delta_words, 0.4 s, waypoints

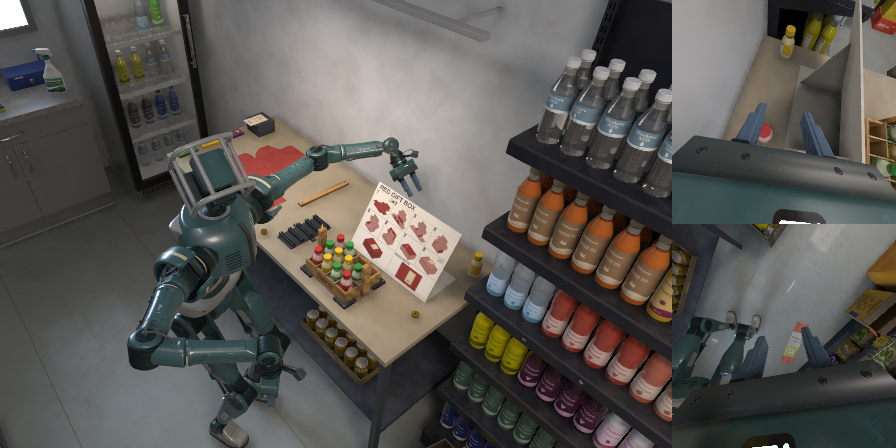R -143 1308 781, 0 100 0, -2 0 -100, 48. L 353 1241 1662, 50 69 -52, -72 0 -70, 48. Base. Camera 2331, 2 65 76, 100 -3 0

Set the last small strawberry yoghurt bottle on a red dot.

L right 14 down 91 away 21 ccw 8 B500500500
